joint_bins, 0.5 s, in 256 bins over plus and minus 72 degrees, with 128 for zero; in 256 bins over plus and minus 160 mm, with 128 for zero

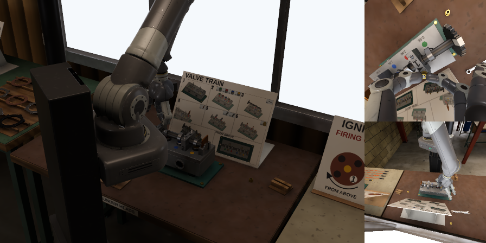R joints -26 47 33 110 -55 48 -8, 363 378 157, -1 -10 -99, 14 98 -10, 6, tips 0 -18 158, 30 121 161, 0 12 160, -30 124 157. Torso joints 931. Base. Camera -316 -1042 1078, 41 76 -51, 88 -47 0

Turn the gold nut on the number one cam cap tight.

125 125 118 127 153 121 192 0 128 130 128 128 121 134 128 126 127 128 120 134 128 128 128 128
